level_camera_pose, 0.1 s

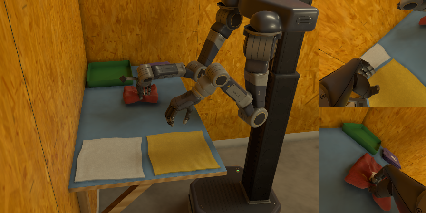R -104 723 1354, -2 99 13, -16 -13 98, 0, tips 15 38 125, 22 51 126, 5 51 126, -13 47 122, -28 49 109. L 68 620 961, -9 100 0, 99 9 6, 35, tips 15 -22 124, 21 -72 126, 4 -72 126, -13 -72 121, -28 -74 109. Base. Camera 1564, 0 50 87, 100 1 0
R474681589498599513484487598000t500500500i500500500m500500500r500500500l500500500 L517655490491600500599509506035t500500500i500500500m500500500r500500500l500500500 B500500500

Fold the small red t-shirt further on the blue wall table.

R474676590497599514483486597000t504536483i498479490m500489494l500501500 Lm500501500
